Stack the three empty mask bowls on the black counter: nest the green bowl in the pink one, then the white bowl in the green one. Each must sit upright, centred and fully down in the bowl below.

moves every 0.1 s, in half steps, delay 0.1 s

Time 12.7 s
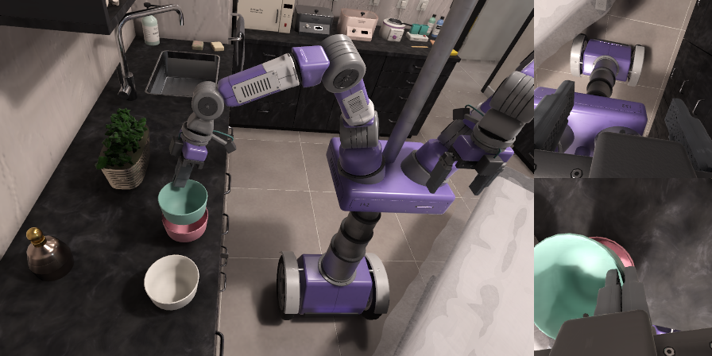C544 R461651395469592478466511593006e549575424 L617618375500600500400500496094e670564428

R500538500
R501528502
hold
R500504500
hold
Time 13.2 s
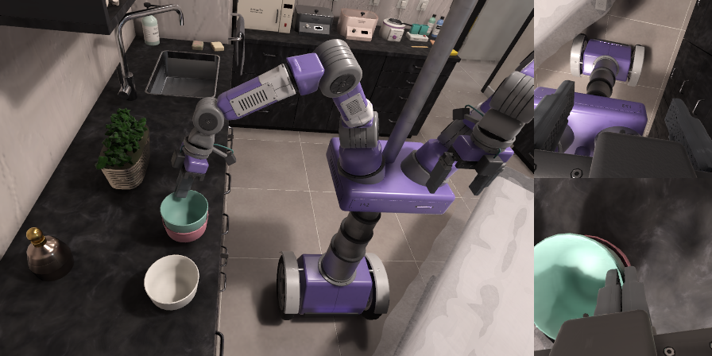C544 R461660395469592478466511593006e548577423 L617618375500600500400500496094e670564428

hold
R499508502
R499516504
R499516502
R500510500
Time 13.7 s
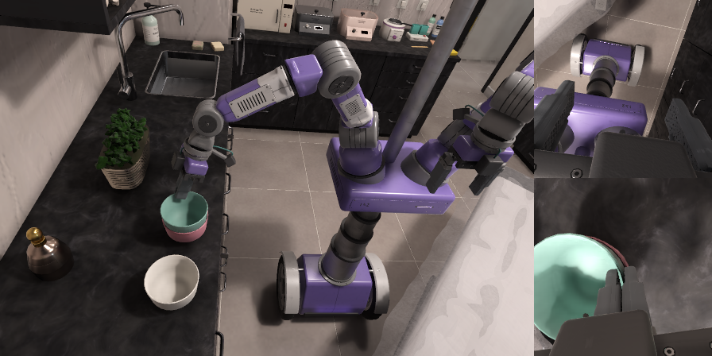C544 R461662396469592478466511593006e547578422 L617618375500600500400500496094e670564428

hold
hold
R500502500
hold
hold
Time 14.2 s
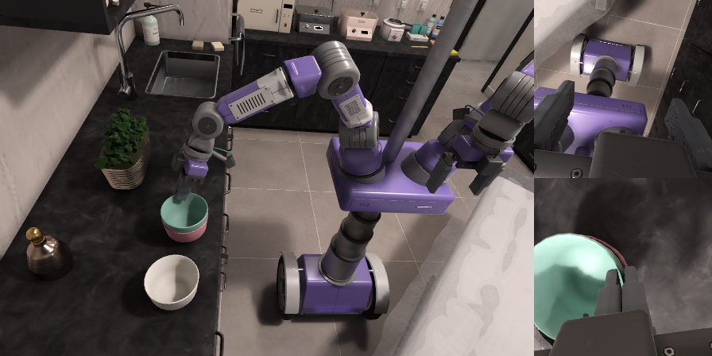C544 R461663396469592478466511593006e547578422 L617618375500600500400500496094e670564428

R500500500500500500520
hold
hold
hold
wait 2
R500496500
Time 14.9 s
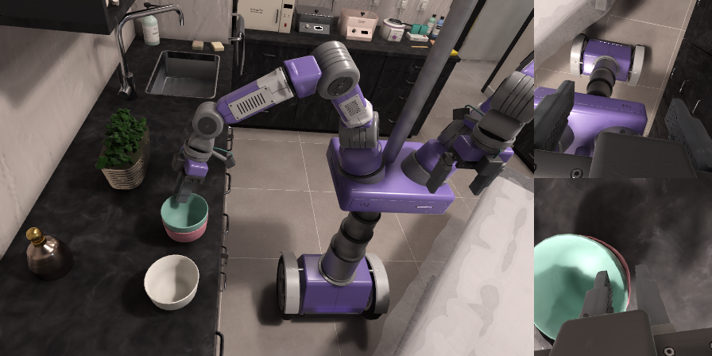C544 R461663396469592478466511593026e546578422 L617618375500600500400500496094e670564428

R500480500
R501458496
R507446480e520488497
R516446457e525492485
R526470431
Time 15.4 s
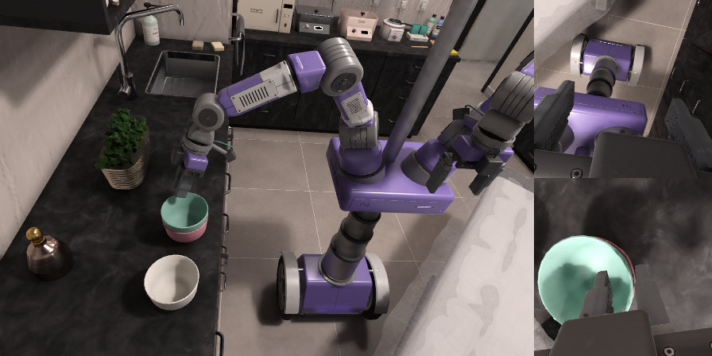C544 R462655394469592477466511593026e549576423 L617617375500600500400500496094e670564428

R530498416500502500500
R532512409
R530512410500502500500
R533510411500502500500
R532510415
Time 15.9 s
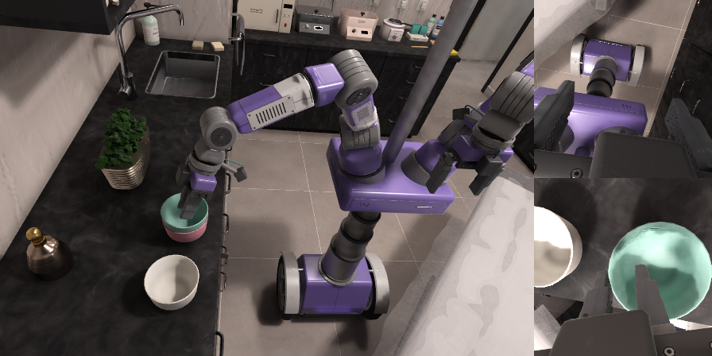C544 R469653373469592478467511594026e555579413 L617618375500600500400500496094e670564428

R524508432499502502500
R515506453
R509502477
R502500493
hold
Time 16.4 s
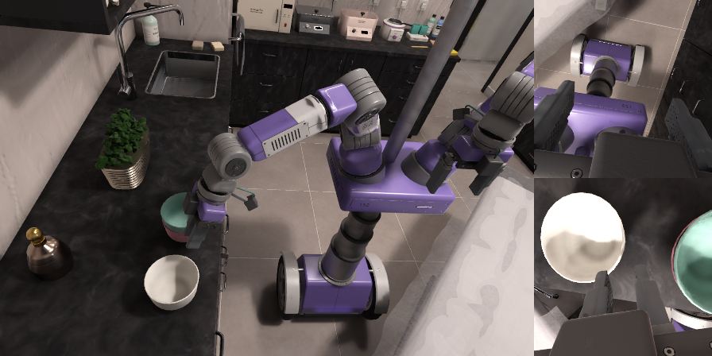C544 R475655357467592478468511594026e558584404 L617618375500600500400500496094e670564428

hold
R483508496500500500497
R465516491
R451526486
R446530483
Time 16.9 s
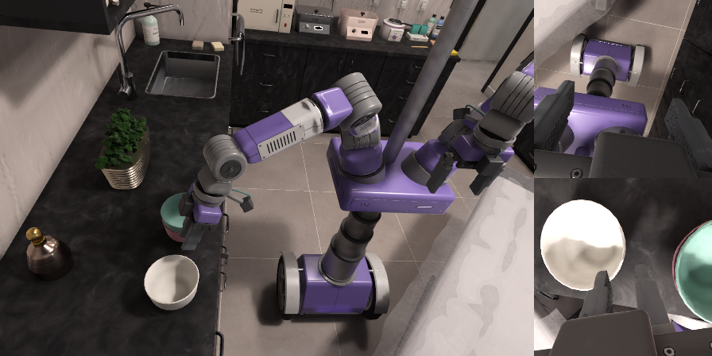C544 R471656356468592478468511594026e555587403 L617617375500600500400500496094e670564428

R459536486
R477540490500500500497
R490540492
R493534496500500500497e495522489
R495520497e500514492
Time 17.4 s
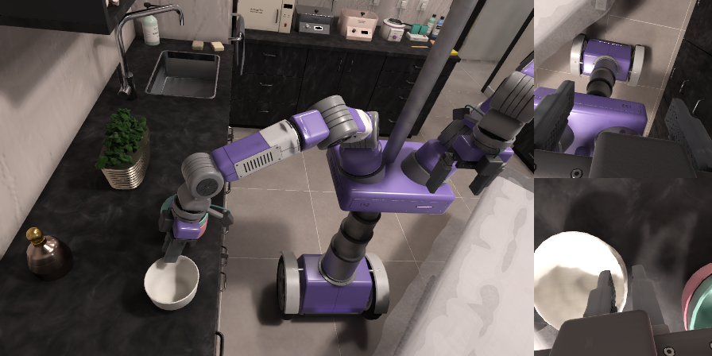C544 R462666353468592479468511594020e546598399 L617617375500600500400500496094e670564428

R499506498498500501497
hold
R502498501500500500497
hold
R500500500500500500497
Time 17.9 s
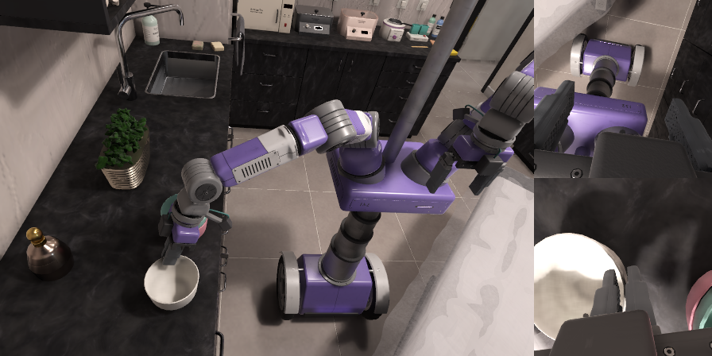C544 R462669353468592478469511594011e546599399 L617617375500600500400500496094e670564428

hold
R500500500500500500497
hold
hold
hold
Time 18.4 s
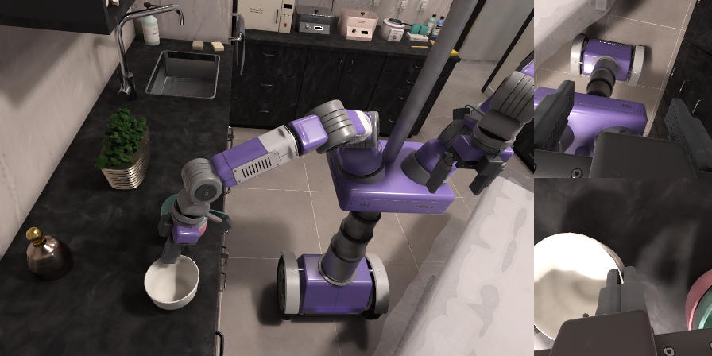C544 R462669353468592478468511594004e546599398 L617618375500600500400500496094e670564428

R499478498
R499452498500500500507
R499426496500498500500
R501414502
R497418528500494500500
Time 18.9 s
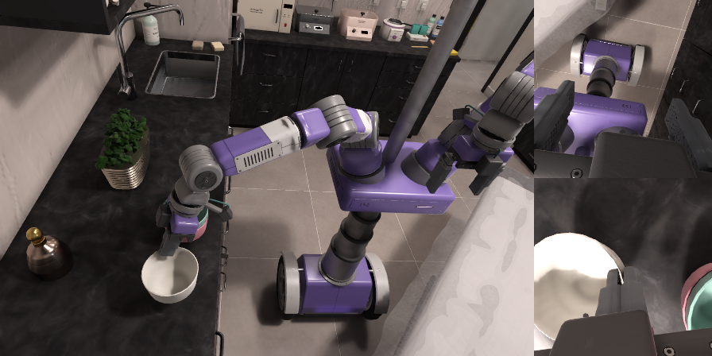C544 R462657352468592478468511594004e546597400 L617618375500600500400500496094e670564428

R496432555500490500500
R493450578500488500500
R494464588500488500500
R493478593500486500500
R494486595502486499500e501462553
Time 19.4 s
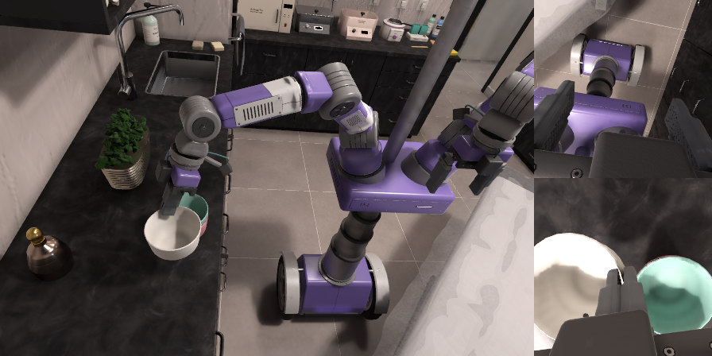C544 R461643370470592475459511590004e547585411 L617617375500600500400500496094e670564428

R494494595502486499500e499468552
R494500590499486498500e495474551
R494502574500488500500
R495504551500490500500
R498502525
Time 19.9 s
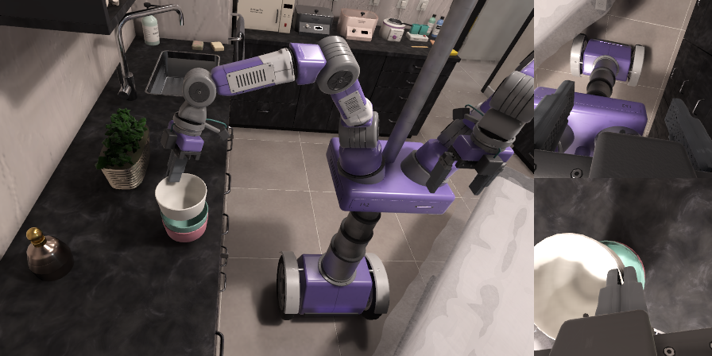C544 R459642392473592472448511585004e547576425 L617617375500600500400500496094e670564428

hold
R500500500
hold
R500502500
R500516500
R499534498
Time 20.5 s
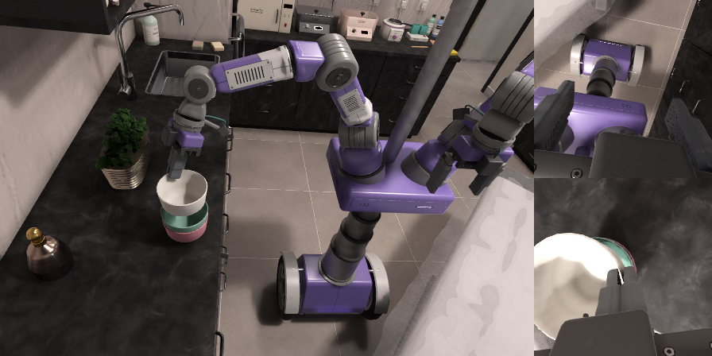C544 R459642394474592472447511584004e546576427 L617618375500600500400500496094e670564428

R499546498
R500548500500498500500
R500540500
R501530502
R502524499
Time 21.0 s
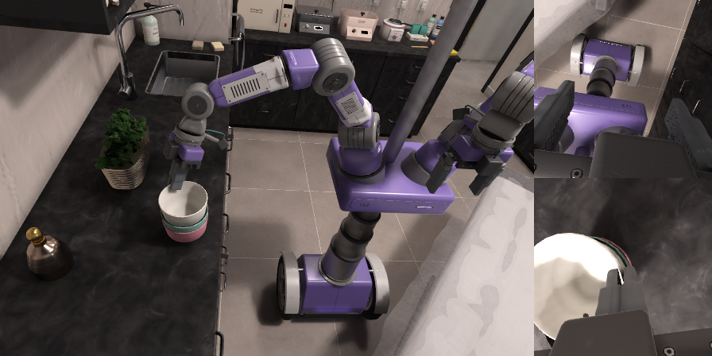C544 R459653394474592471446511583004e544578425 L617618375500600500400500496094e670564428

R500520500
R500512500
hold
hold
hold
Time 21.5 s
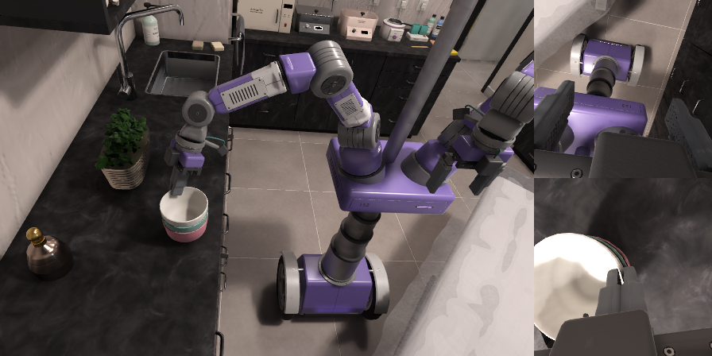C544 R459657394474592471446511583004e544579425 L617618375500600500400500496094e670564428

R500500500500500500521
hold
hold
hold
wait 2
R500488500
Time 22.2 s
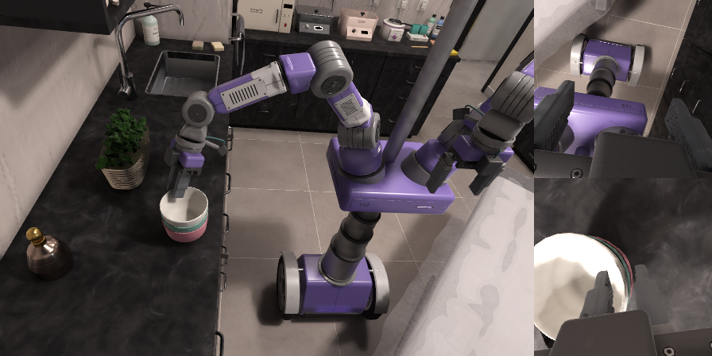C544 R459657394474592471446511584025e544579424 L617618375500600500400500496094e670564428

R500468500
R506452509500500500510
R516442529
R528450551500500500527
R537470571
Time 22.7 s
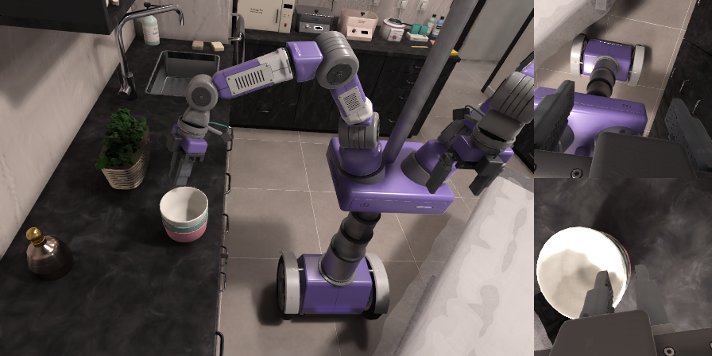C544 R461647398474592471446510583029e547575429 L617618375500600500400500496094e670564428

R543486580500500500534
R546492583
R544496582499500498521
R541496580
R537492571502500499510
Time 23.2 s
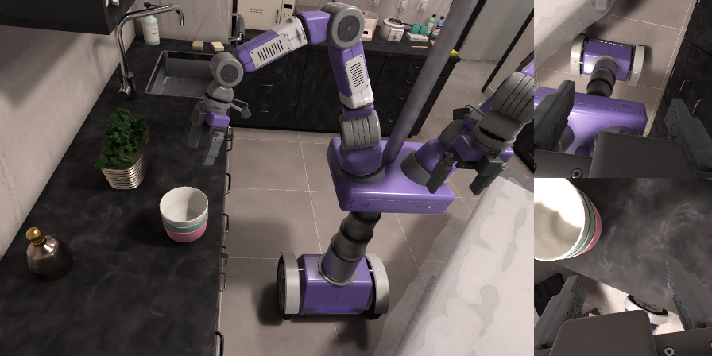C544 R473643419474592471446511583086e553566460 L617617375500600500400500496094e670564428

R528492553
R518496530
R507498513500500500500
hold
hold
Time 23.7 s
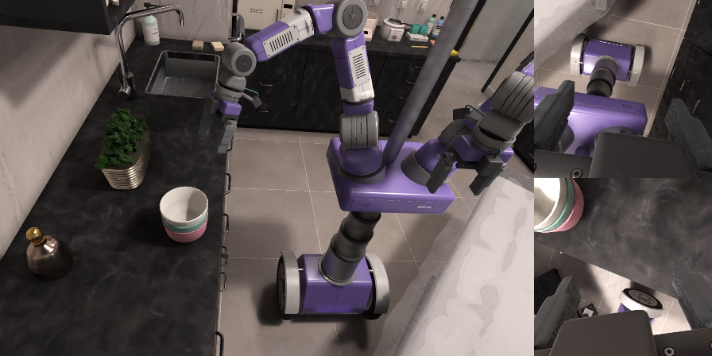C544 R478642429474592471446511583094e559566476 L617618375500600500400500496094e670564428

hold
hold
hold
hold
hold
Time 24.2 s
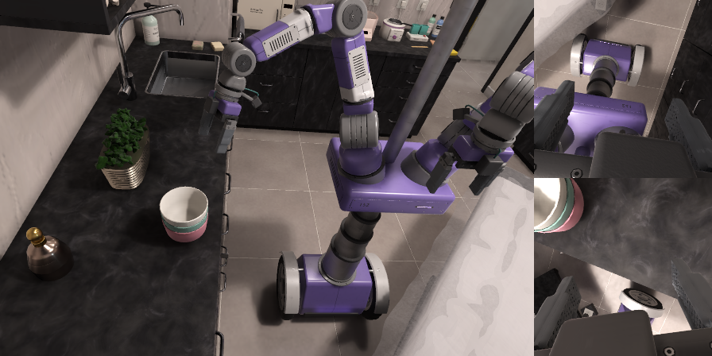C544 R478642429474592471446511584094e559566476 L617618375500600500400500496094e670564428

hold
hold
hold
hold
hold
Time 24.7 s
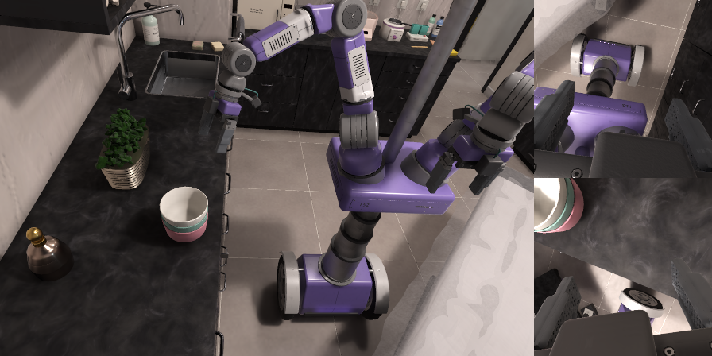C544 R478642429474592471446511584094e559566476 L617618375500600500400500496094e670564428

done
